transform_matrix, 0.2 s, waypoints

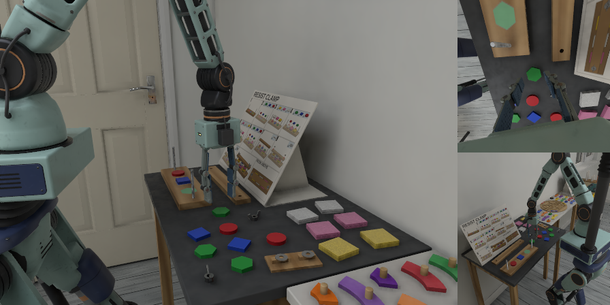R 406 110 62, 0 0 -100, 91 41 0, 54. Base. Camera 355 -714 386, 9 96 -26, 99 -10 -3
matrix: -0.405 0.914 0.002 0.406 0.914 0.405 -0.004 0.110 -0.004 0.000 -1.000 0.062; gripper: 0.054
base: 0.000 0.000 0.000

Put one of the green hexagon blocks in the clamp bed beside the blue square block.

matrix: -0.404 0.915 0.002 0.407 0.915 0.404 -0.004 0.110 -0.005 0.000 -1.000 0.055
